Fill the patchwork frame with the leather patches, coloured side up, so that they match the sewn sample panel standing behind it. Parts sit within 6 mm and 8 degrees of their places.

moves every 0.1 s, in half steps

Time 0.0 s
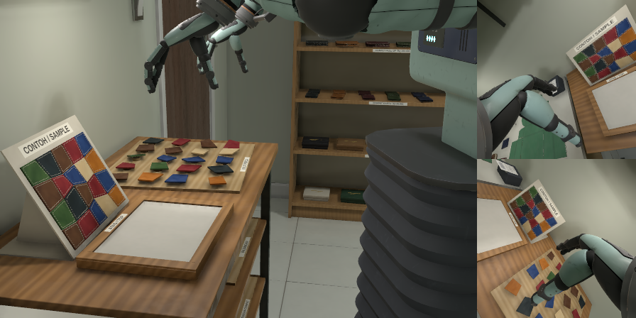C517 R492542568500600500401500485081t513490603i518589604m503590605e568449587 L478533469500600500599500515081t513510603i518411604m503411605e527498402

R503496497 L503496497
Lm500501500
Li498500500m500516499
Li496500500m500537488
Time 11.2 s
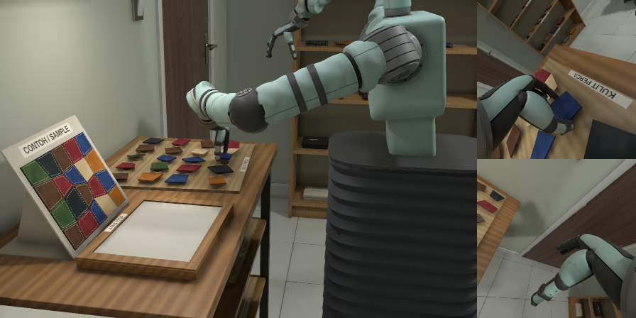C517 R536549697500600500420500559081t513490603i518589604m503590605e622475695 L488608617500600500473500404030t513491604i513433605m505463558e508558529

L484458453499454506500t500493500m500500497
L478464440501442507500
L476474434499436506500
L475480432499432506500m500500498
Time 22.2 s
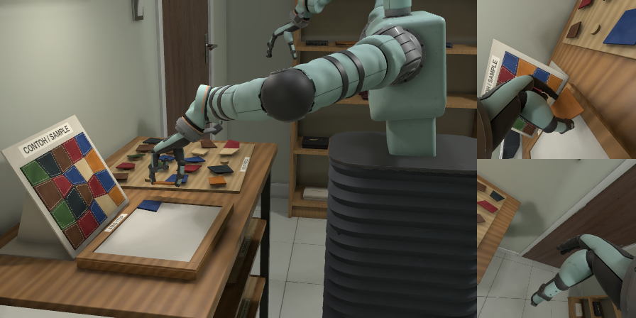C517 R536549697500600500420500559081t513490603i518589604m503590605e622475695 L460601536493596472598500478029t513489605i513434605m505462554e523540480

L520526452490500501500
L511524473
L505516488
L503508495
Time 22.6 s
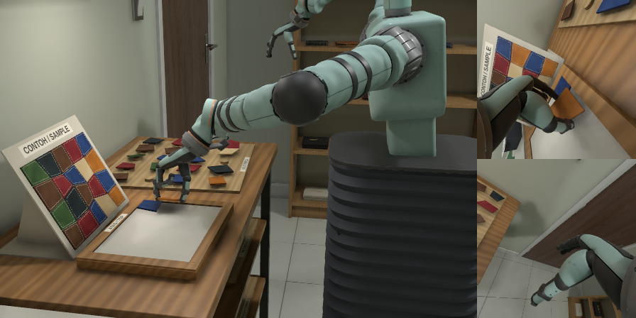C517 R536549697500600500420500559081t513490603i518589604m503590605e622475695 L463606528493594468598500478029t513489605i513434605m505462554e526541477

L502502499498500501500
hold
hold
L503500500507502502500
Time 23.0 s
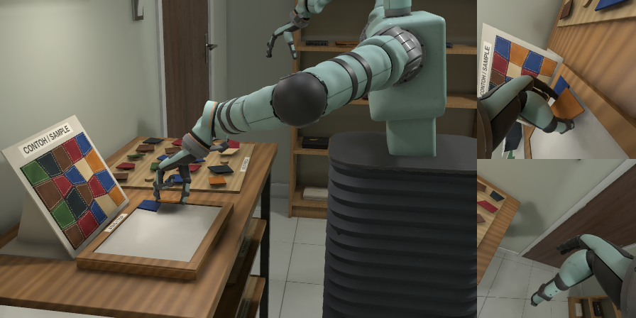C517 R536549697500600500420500559081t513490603i518589604m503590605e622475695 L463607528493594467598500478029t513489605i513434605m505462554e526541477

L503504500511504504500
L503506500507502502500
L503506500
L498502501
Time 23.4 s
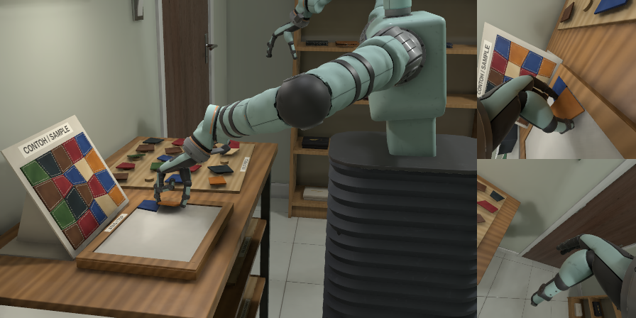C517 R536549696500600500420500559081t513490603i518589604m503590605e622475695 L463609528491596472597502477029t513489605i513434605m505462554e528542476

L497498503
L498496504
L501496504
hold
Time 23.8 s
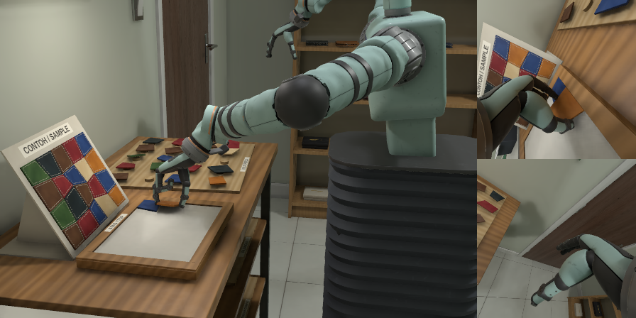C517 R536549697500600500420500559081t513490603i518589604m503590605e622475695 L462609529491596472597502477029t513489605i513434605m505462554e527542476

hold
Lt500494500i500505500
Lt500498500i500502500
Lt500501500i500499500
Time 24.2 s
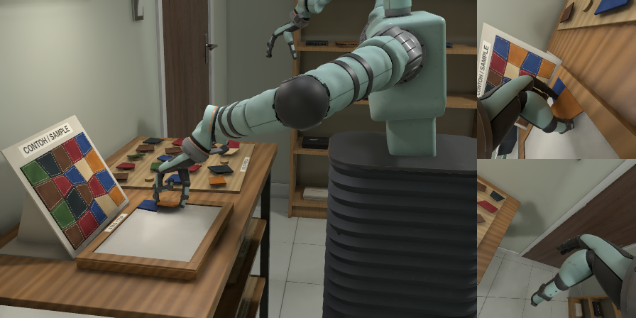C517 R536549697500600500420500559081t513490603i518589604m503590605e622475695 L462609529491596472597502477029t512489605i513433605m505462554e527542476

Lt500502500i500499500
Lt500502500i500498500
Lt500502500i500498500
Lt500505500i500494500m500500501
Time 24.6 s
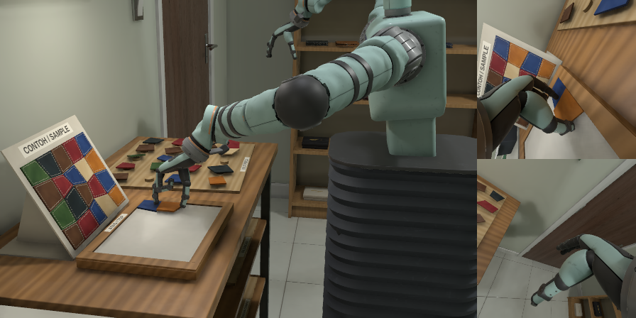C517 R536549697500600500420500559081t513490603i518589604m503590605e622475695 L462609529491596472597502477033t512492605i512431605m505462554e527542476

Lt500510500i500489500m500501504
Lm500500505
Lm500500505
L501496502m500500504
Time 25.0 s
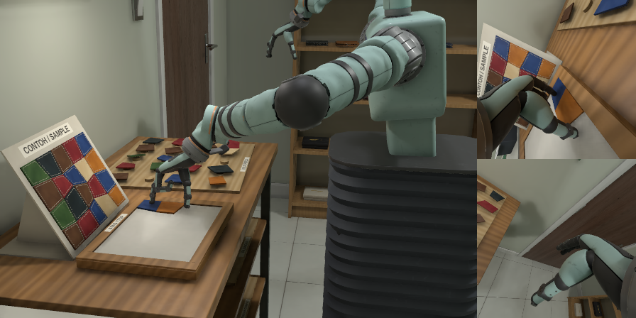C517 R536549697500600500420500559081t513490603i518589604m503590605e622475695 L462609529491596472597502477047t512501605i512420605m505463559e527542476

L501482502m500501503
L495466507503500500500e494480502
L476458528510496497500m500500501e480482517
L456456553519492495500
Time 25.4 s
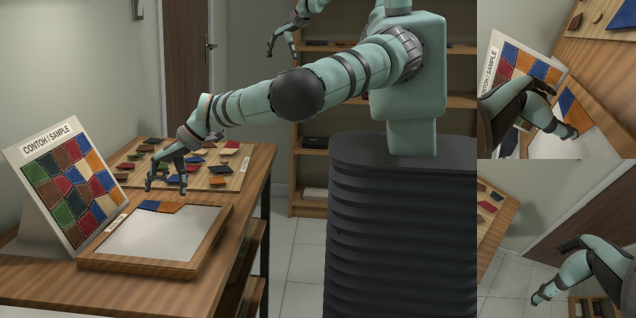C517 R536549696500600500420500559081t513490603i518589604m503590605e622475695 L458602534493597477598502479047t512502605i512420605m505464562e525539478

L437464574526490494500
L427474584532488494500
L424486590533486496500
L424492590533486496500
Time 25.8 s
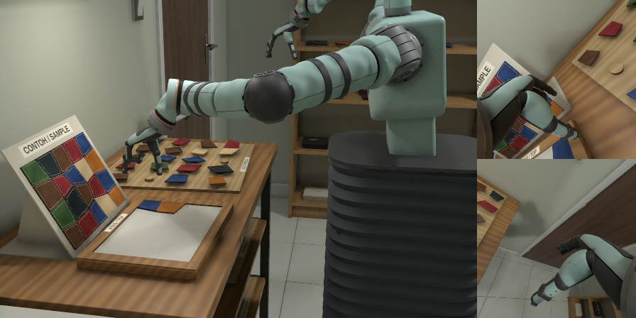C517 R536549697500600500420500559081t513490603i518589604m503590605e622475695 L442598554500600500599500489047t512502605i512420605m505463562e515543492

L425500589533488496500
L428508586533488499500
L438516573527490501500
L452520558523492502500
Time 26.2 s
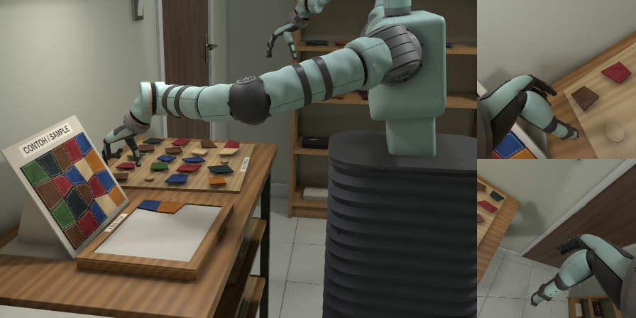C517 R536549697500600500420500559081t513490603i518589604m503590605e622475695 L427600572502598522600499497047t512502605i512420605m505463562e507549512

L470524536515494503500
L484520518508496504500
L494514508504498502500
L500508500
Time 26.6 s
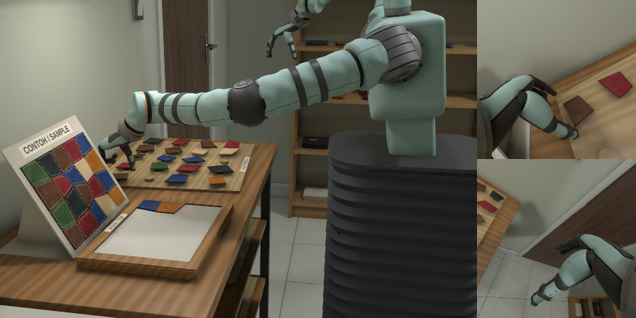C517 R536549697500600500420500559081t513490603i518589604m503590605e622475695 L423605576500596528600500499047t512502605i512420605m505463562e506552521

hold
L502498499
hold
hold
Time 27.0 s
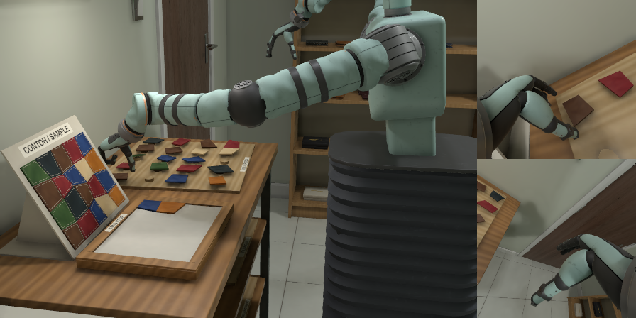C517 R536549697500600500420500559081t513490603i518589604m503590605e622475695 L423605576500596528600500500047t512502605i512420605m505463562e506552521

L504510507t500499500i500502500
L503524516t500496500i500505500
L503524516
L503518510i500504500
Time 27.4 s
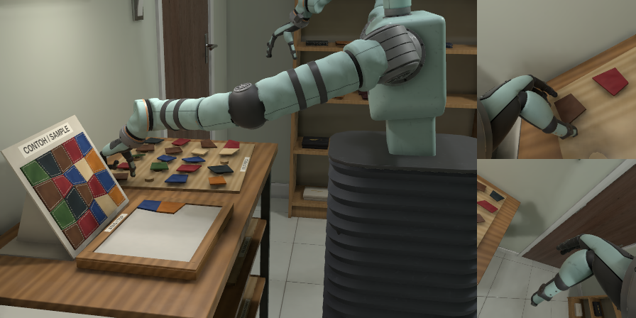C517 R536549697500600500420500559081t513490603i518589604m503590605e622475695 L423610579500596528600500500042t512498605i512424605m505463562e507554525

L503510503t500497500i500505500
L503504500t500497500
L503500497i500505500
Lt500497500i500505500
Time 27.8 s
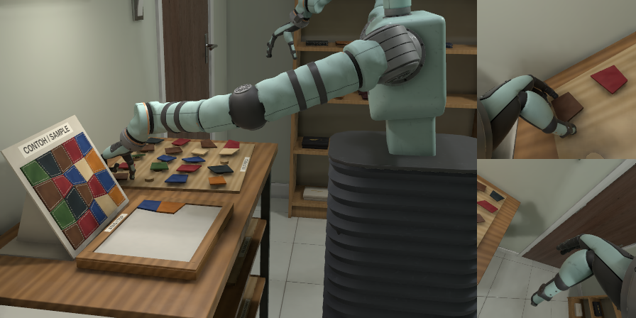C517 R536549697500600500420500559081t513490603i518589604m503590605e622475695 L423612580500596528600500500036t512496605i513430605m505463562e507555526

Li500505500
Lt500497500i500505500
Li500505500
Lt500497500i500505500
Lt501498500i501503500
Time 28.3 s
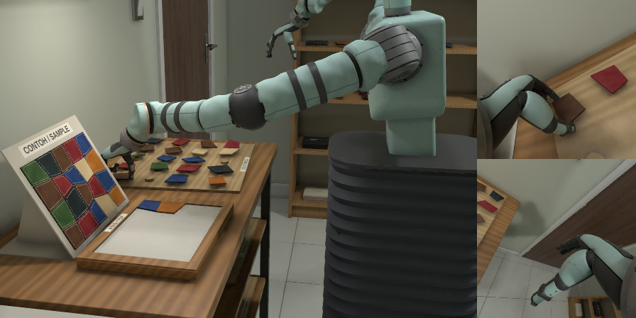C517 R536549697500600500420500559081t513490603i518589604m503590605e622475695 L423612580500596528600500500032t512494605i512435606m505463562e507555526

Lt501494500i501506499m500500498
Lm500500497
L502494496t500492500i500507499
L503482495m500500497
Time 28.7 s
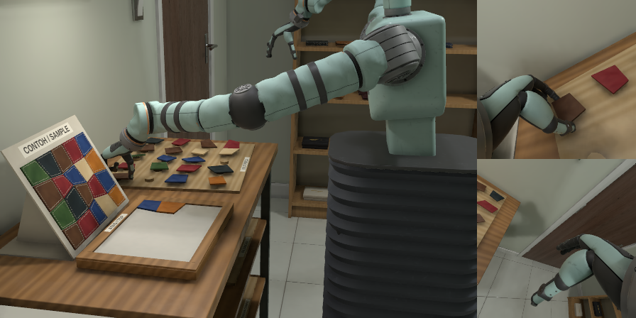C517 R536549697500600500420500559081t513490603i518589604m503590605e622475695 L423611579500596528600500500031t513493605i513436605m505463559e507555526

L508468491498504501500m500500497
L519458466497518500500e499478446
L531454435494532499500
L542460410493546501500m500500498
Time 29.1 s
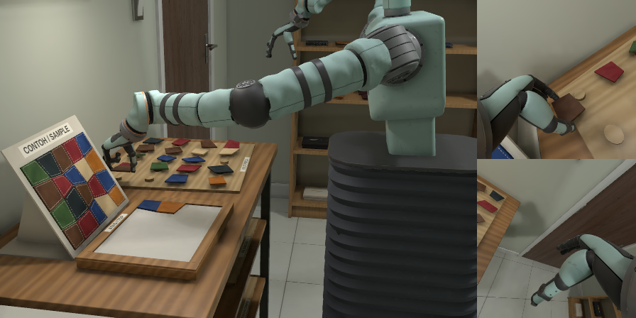C517 R536549697500600500420500559081t513490603i518589604m503590605e623475695 L428603570504597524598500482031t513493605i512436605m505463557e507551513

L550470395493554501500
L552478391493556501500
L552484391493558501500
L552486391491558502500
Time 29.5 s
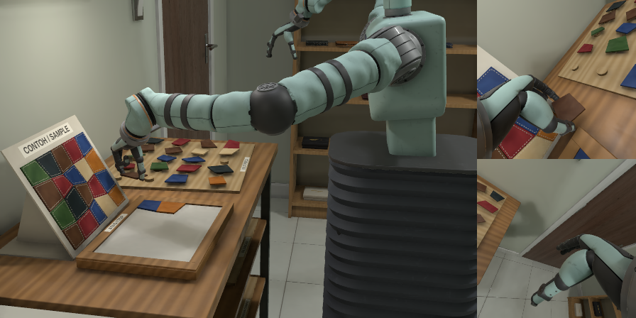C517 R536549696500600500420500559081t513490603i518589604m503590605e622475695 L439599545510598514582500443031t512493605i512436605m505463555e516549492

L554490393493558504500
L554494393493558504500
L554494390494556505500
L554496390495556507500
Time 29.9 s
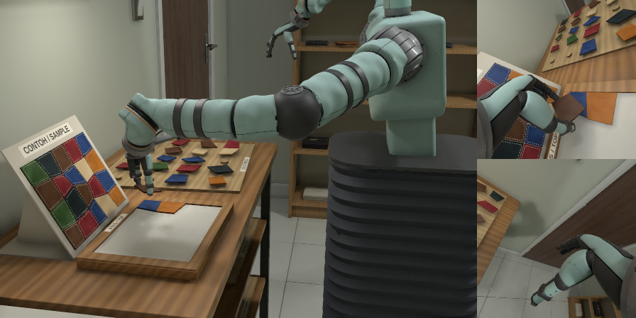C517 R536549697500600500420500559081t513490603i518589604m503590605e622475695 L451598521510599504551499414031t512493605i512436605m505463555e525548480

L555500388495558507500
L554502390495558507500
L555506391495558507500
L555510391498558507500
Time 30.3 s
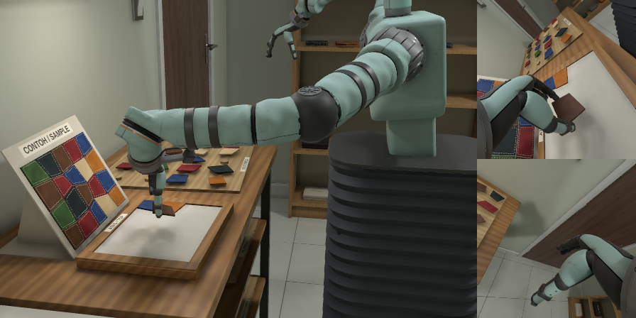C517 R536549696500600500420500559081t513490603i518589604m503590605e622475695 L462600497504600498509498400031t512493605i512436605m505463555e531547474

L554512393498554507500
L547516406498548507500
L541520424498540504500
L529520447500528503500
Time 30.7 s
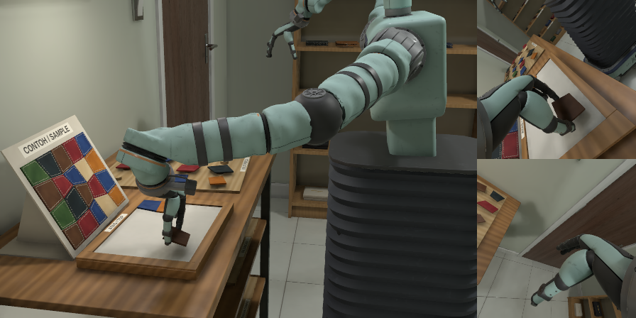C517 R536549696500600500420500559081t513490603i518589604m503590605e622475695 L471604478498600498476497403031t512493605i512436605m505463555e533548473

L519518466500518503500
L510512484498510501500
L506508495
hold
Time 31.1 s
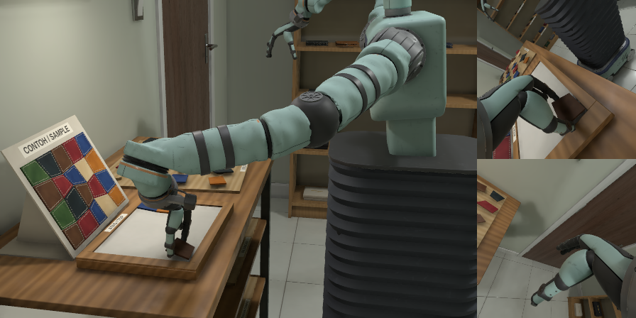C517 R536549696500600500420500559081t513490603i518589604m503590605e622475695 L473607474497600498470497405031t512493605i512436605m505463555e532549475

hold
hold
L501500504495504497500
L498502507491508495500
L499504506
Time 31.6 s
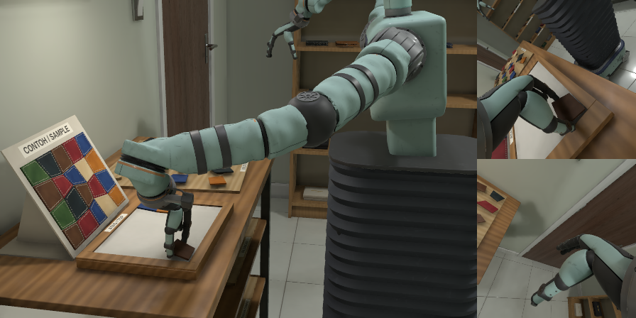C517 R536549696500600500420500559081t513490603i518589604m503590605e622475695 L473608475499600494467494406031t512493605i512436605m505463555e530549476

L503504503
L503502497
L503498495
L506496498
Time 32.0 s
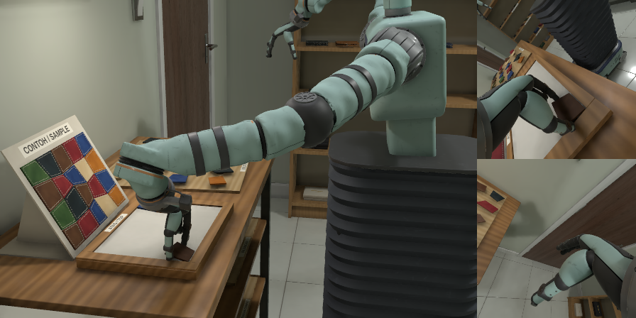C517 R536549696500600500420500559081t513490603i518589604m503590605e622475695 L473609474499600494466494406031t512493605i512436605m505463555e530550477

hold
L503496500
L503496500
hold
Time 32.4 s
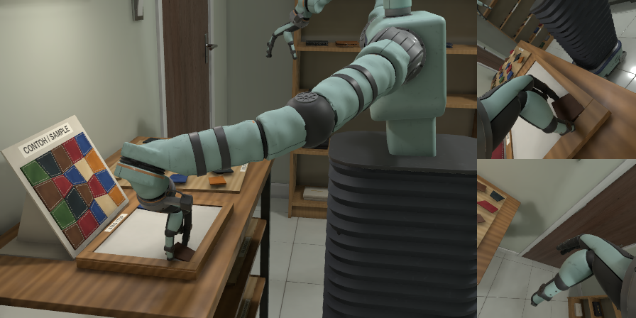C517 R536549696500600500420500559081t513490603i518589604m503590605e622475695 L473609474499600494466494406030t512493605i512436605m505463555e530550476

hold
Lt500497500i501503500
Lt500501500i500501500
Li500499500
Lt500502500i500498500
Lt500502500i500498500
Lt500503500i500497500
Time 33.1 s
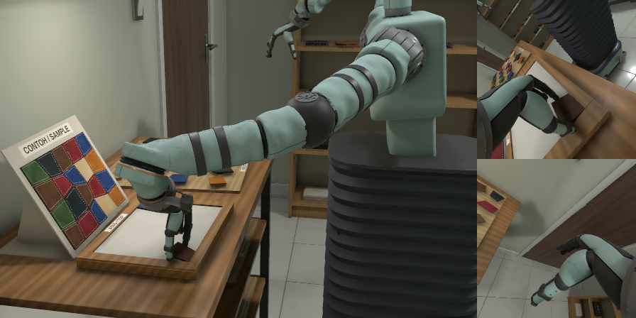C517 R536549696500600500420500559081t513490603i518589604m503590605e622475695 L473609474499600494466494406034t512495605i512433605m505463555e530550476

Lt500505500i500491500m500500503
Lt500503500i500492500m500500505
Lt501500500m500500505
Lm500500504
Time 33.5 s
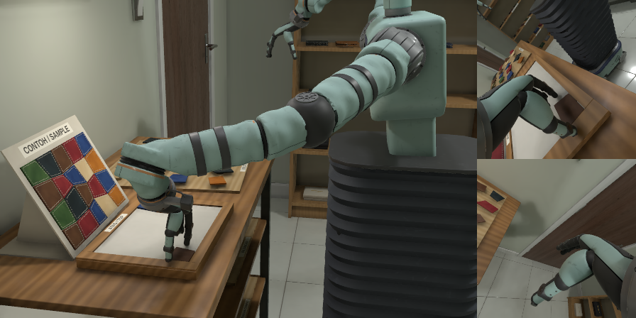C517 R536549696500600500420500559081t513490603i518589604m503590605e622475695 L473609474499600494466494406041t512498605i512426605m505463559e530550476

L503488503m500500503
L504474505500502500500
L506464526500508500500
L510460562500518500500
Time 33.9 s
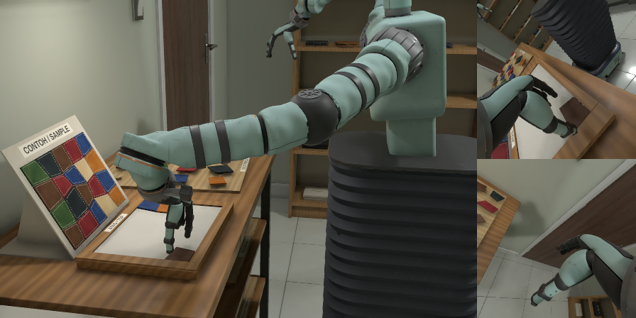C517 R536549696500600500420500559081t513490603i518589604m503590605e622475695 L473604477499600494464494407040t513497605i512425605m505464562e532548474

L515466592502526499500e509484489
L517474611504530499500
L518480621504534499500
L517484624503536497500
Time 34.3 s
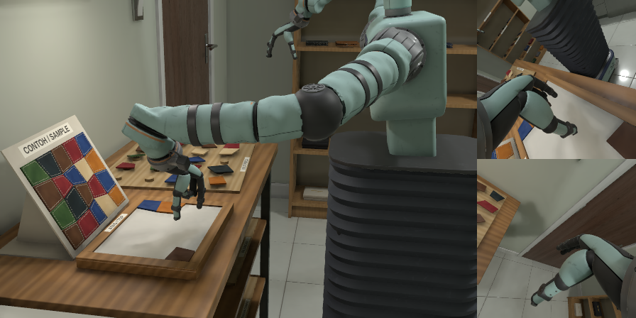C517 R536549696500600500420500559081t513490603i518589604m503590605e622475695 L476599500498600495444495418040t513497605i512425605m505463562e532546473

L517488624503536497500
L517492624504536499500
L517494624504536499500
L516496622503534497500
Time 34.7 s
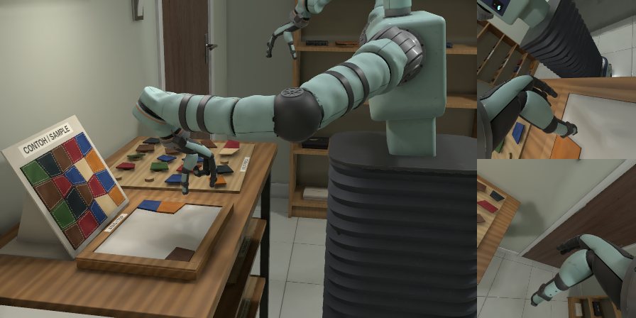C517 R536549696500600500420500559081t513490603i518589604m503590605e622475695 L480598527498600497423497436040t513497605i512425605m505463562e524549482

L516500622502534499500
L516502622503536500500
L518504621504536499500
L518508621503534497500
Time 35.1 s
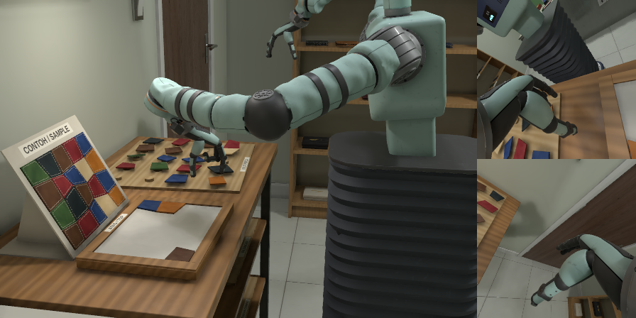C517 R536549697500600500420500559081t513490603i518589604m503590605e622475695 L483599555499600499408498460040t513497605i512425605m505463562e513553499

L516512609502532499500
L513516591502526499500
L511516566503518500500
L508516538501512502500
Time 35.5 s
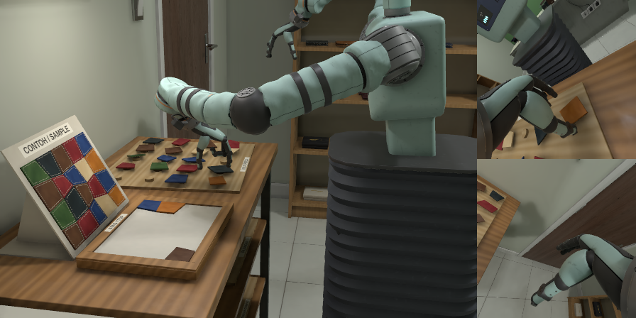C517 R536549697500600500420500559081t513490603i518589604m503590605e622475695 L486603576500600499402500479040t513497605i512425605m505463562e508556518

L504512517501506502500
L502508506
L502504499
L502500499
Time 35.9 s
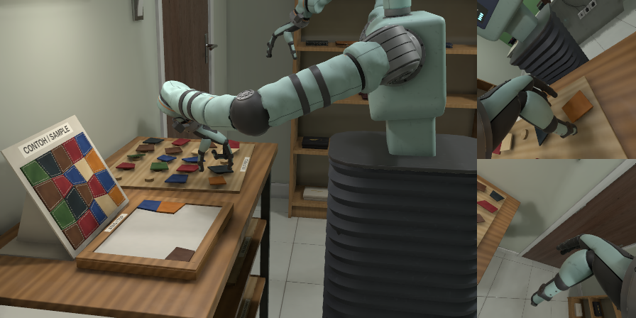C517 R536549697500600500420500559081t513490603i518589604m503590605e622475695 L486605578500600500402500482040t513497605i512425605m505463562e508557522

L502498499500502500500
hold
L502496499
L503504495t499497500i500505500
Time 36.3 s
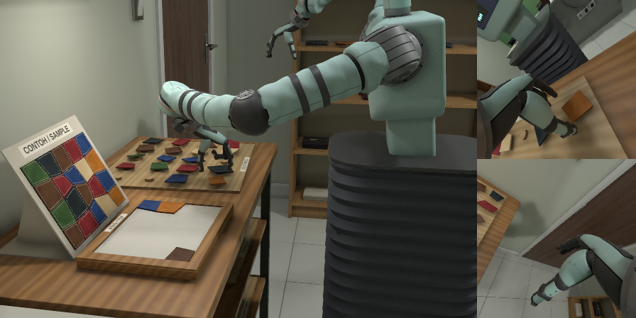C517 R536549697500600500420500559081t513490603i518589604m503590605e622475695 L486605578500600500402500483040t513497605i512425605m505463562e508557522

L505516488
L504524483502500499500
L504522486t500498500i500505500
L502514493t500498500i500505500
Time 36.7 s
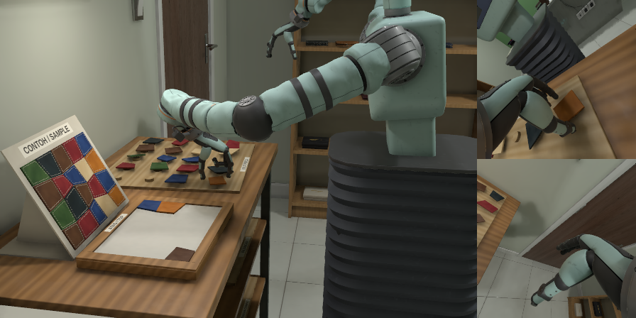C517 R536549697500600500420500559081t513490603i518589604m503590605e622475695 L486610576500600500401501483035t512494605i512430605m505463562e509560520

L502508496i500505500
Lt500498500i500505500
Lt500498500i500505500
L502498499t500497500i500505500
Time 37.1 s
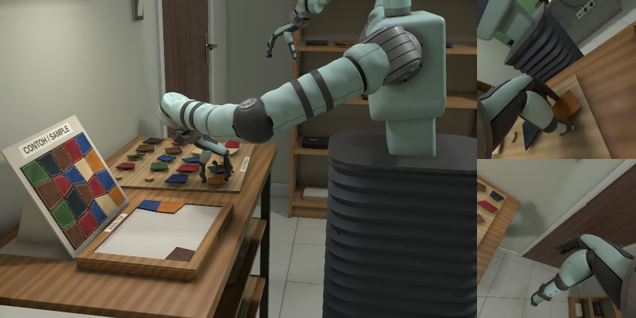C517 R536549697500600500420500559081t513490603i518589604m503590605e622475695 L487612576500600500401501483029t512492605i512436605m505463562e510561520

Lt500497500i500506500
Lt500496500i500506500
Lt500496500i500506500
Lt501498499i501503499
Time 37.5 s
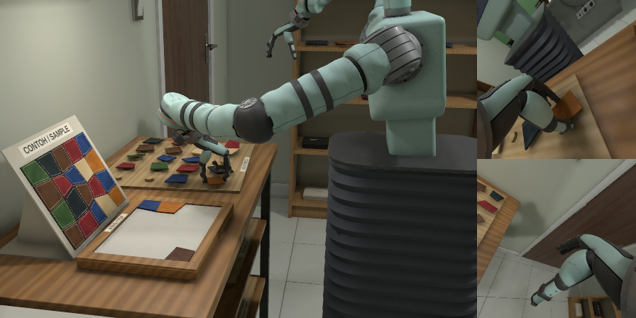C517 R536549697500600500420500559081t513490603i518589604m503590605e622475695 L486612576500600500402500483025t512490605i512441606m505463562e510561521

Lt500494499i501507498m500500498
Lm500500497
Lt500491500i501507499
L502490499m500500497
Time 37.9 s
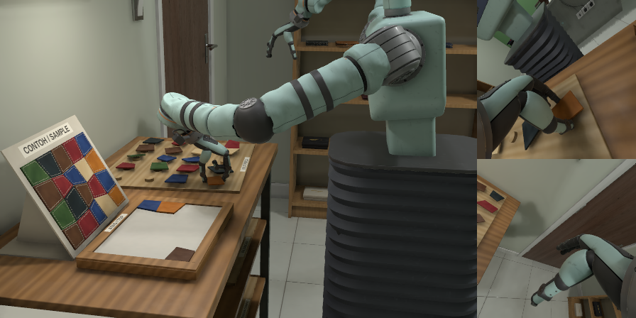C517 R536549697500600500420500559081t513490603i518589604m503590605e622475695 L486612576500600500402500483024t512490604i513442605m505463560e510561521

L503474497500498500500m500500497
L501462489501486502500t501493499i501508498
L501458476504466502500
L500462463507448502500m500500497e522506427
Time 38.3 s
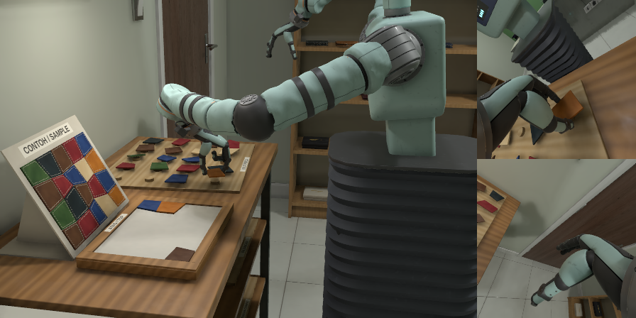C517 R536549697500600500420500559081t513490603i518589604m503590605e622475695 L486605573499600501405500470024t513489605i513442605m505463557e510558514

L501470455507438502500e536514418
L501478455508436504500
L501482455508434504500
L502486456507434505500
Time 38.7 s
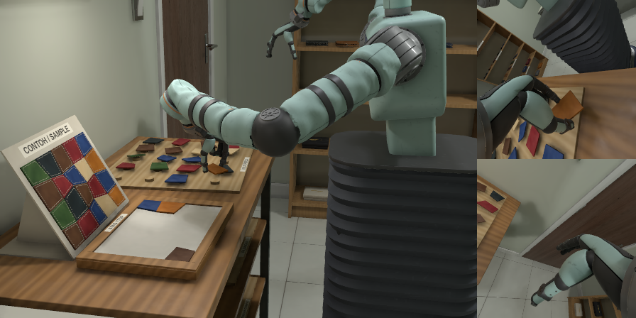C517 R536549697500600500420500559081t513490603i518589604m503590605e622475695 L486600564495600506430500428024t513490604i513443605m505463554e520561495

L501490457505434506500
L501492457505434506500
L501494457504434507500
L501494457502436509500
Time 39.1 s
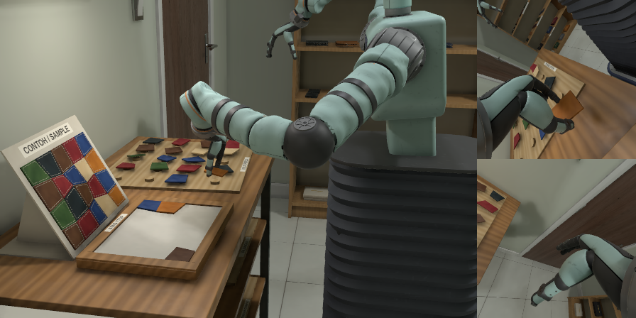C517 R536549697500600500420500559081t513490603i518589604m503590605e622475695 L486598554486599504475500403024t513490604i513443605m506463554e533561479

L501496457502436509500e558496451
L501498460501434507500e555496459
L501498460499434508500e550492466
L501498460499434508500e543494474
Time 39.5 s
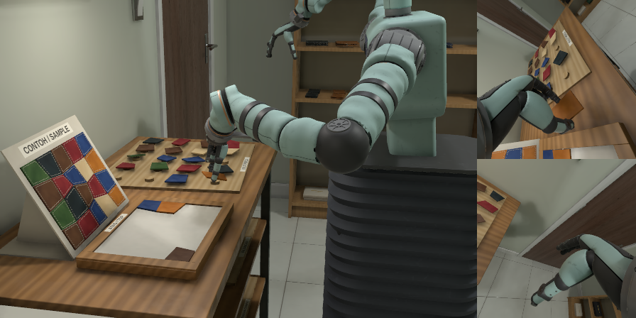C517 R536549697500600500420500559081t513490603i518589604m503590605e622475695 L485598545480598495526501403024t513490604i513443605m506463554e546559469

L501502460496434508500e536504483
L499504459495434507500e528514493
L498504460495434507500e521522500
L498506460492434506500e512530508
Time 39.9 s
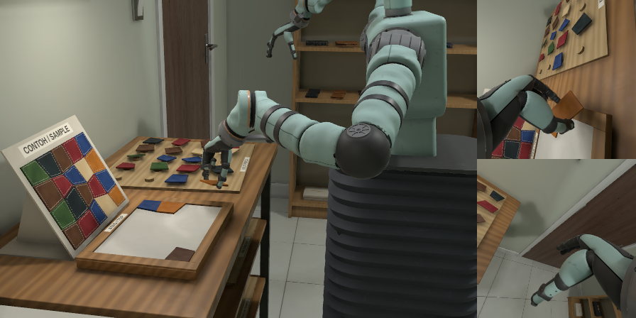C517 R536549697500600500420500559081t513490603i518589604m503590605e622475695 L485599535481597483570501428024t513490604i513443605m506463554e552562467

L498510460492432506500
L498514463493438504500
L499516467493446504500
L498518473494458502500
